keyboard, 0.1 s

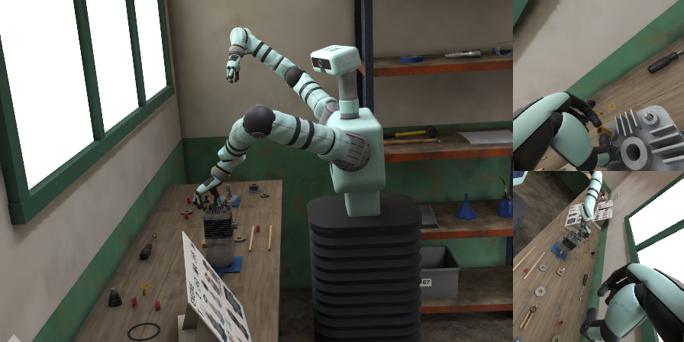R -117 335 2442, -9 100 3, -39 0 -92, 12, tips 14 22 91, 14 57 92, 6 36 63. L -209 664 1852, 0 100 1, 95 0 32, 7, tips 16 -25 91, 16 -52 92, 5 -37 53. Base. Camera 886, -2 28 96, 100 7 0

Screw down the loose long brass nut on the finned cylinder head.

R> w1 L> d1 r1 w1 q11 z7 thumb -1 1 0 middle 0 0 1
